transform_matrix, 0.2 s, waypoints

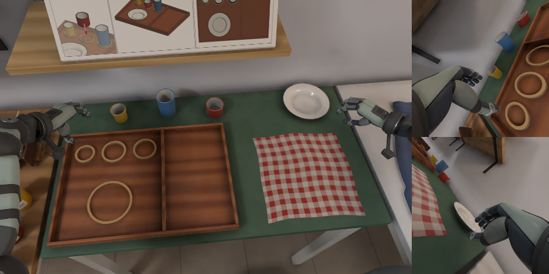R 622 -326 50, 46 41 -79, 59 52 62, 24, tips 13 21 104, 18 58 105, 3 57 105, -10 58 102. L 603 434 121, 20 -9 -98, -89 41 -21, 66, tips 13 0 104, 18 -78 105, 3 -79 105, -10 -79 102. Base. Camera 140 137 755, 53 -5 -84, -9 -100 0
right matrix: -0.668 0.588 0.457 0.622 0.745 0.524 0.414 -0.326 0.005 0.616 -0.787 0.050; gripper: 0.024; thumb: 0.013 0.021 0.104; index: 0.018 0.058 0.105; middle: 0.003 0.057 0.105; ring: -0.010 0.058 0.102
left matrix: -0.419 -0.886 0.196 0.603 -0.908 0.410 -0.088 0.434 -0.002 -0.215 -0.977 0.121; gripper: 0.066; thumb: 0.013 0.000 0.104; index: 0.018 -0.078 0.105; middle: 0.003 -0.079 0.105; ring: -0.010 -0.079 0.102
base: 0.000 0.000 0.000

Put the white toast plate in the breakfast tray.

right matrix: -0.667 0.589 0.456 0.629 0.745 0.524 0.414 -0.319 0.005 0.616 -0.788 0.052; middle: 0.003 0.058 0.105
left matrix: -0.417 -0.887 0.196 0.603 -0.909 0.408 -0.086 0.434 -0.003 -0.215 -0.977 0.121; thumb: 0.013 0.000 0.105
